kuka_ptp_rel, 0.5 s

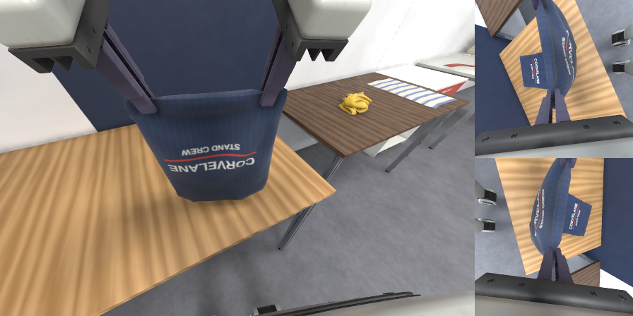R joints 137 34 -93 108 -69 90 -16, 424 -105 396, 42 5 -91, 91 0 42, 8. L joints 133 34 -89 108 -71 93 -15, 425 105 397, 42 -5 -90, -91 0 -42, 7. Torso joints 348. Base. Head -8 45. Camera 151 -12 520, 70 -10 -71, -14 -99 0

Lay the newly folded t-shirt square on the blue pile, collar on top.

R: PTP_REL {A1 0.20, A2 -4.90, A3 0.20, A4 -0.92, A5 0.91, A6 -0.28, A7 6.09}
R: GRIP(6.2)
L: PTP_REL {A1 -1.44, A2 5.19, A3 0.64, A4 1.69, A5 0.18, A6 0.40, A7 -5.32}
L: GRIP(5.6)
